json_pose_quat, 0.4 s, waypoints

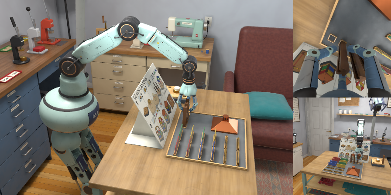R 605 50 939, 1 0 -100, -1 -100 0, 32, tips 0 -24 147, 21 12 147, -21 12 147. Base. Camera 742 -1400 1780, -21 85 -48, 97 24 0
{"arm": {"position": [0.605, 0.050, 0.939], "rotation": [0.002, -1.000, 0.003, -0.005], "gripper": 0.032, "thumb": [0.000, -0.024, 0.147], "index": [0.021, 0.012, 0.147], "middle": [-0.021, 0.012, 0.147]}, "base": [0.000, 0.000, 0.000]}

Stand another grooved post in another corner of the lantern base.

{"arm": {"position": [0.604, 0.050, 0.939], "gripper": 0.021, "thumb": [0.000, -0.019, 0.147], "index": [0.017, 0.010, 0.147], "middle": [-0.016, 0.009, 0.147]}}
